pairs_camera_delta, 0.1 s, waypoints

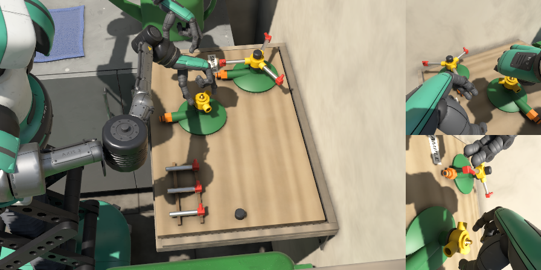R -1 -108 1429, 29 89 34, 85 -41 33, 37, tips 15 11 124, 15 83 125, 7 44 74, -10 40 66, -22 39 59. L -64 -249 1488, -6 94 33, -100 -7 2, 50, tips 15 -14 124, 24 -80 125, 6 -79 125, -10 -40 66, -21 -39 60. Base. Camera 1191, 1 -60 -80

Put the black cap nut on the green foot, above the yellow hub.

R: position x=-5 y=+12 z=-23 rotation rx=-0.5 ry=-3.6 rz=-4.8 grip=+1 thumb thumb_x=+0 thumb_y=+0 thumb_z=+0 index index_x=+0 index_y=+0 index_z=+0 middle middle_x=+0 middle_y=+0 middle_z=-1 ring ring_x=+0 ring_y=+0 ring_z=+0 little little_x=+1 little_y=+0 little_z=-1 | L: position x=+11 y=+32 z=-17 rotation rx=-1.7 ry=+0.5 rz=+0.4 grip=-1 thumb thumb_x=+0 thumb_y=+0 thumb_z=+0 index index_x=+0 index_y=+0 index_z=+0 middle middle_x=+0 middle_y=+0 middle_z=+0 ring ring_x=+0 ring_y=+0 ring_z=+1 little little_x=+0 little_y=-1 little_z=+0 | base forward=+0 left=+0 turn_left=+0.0
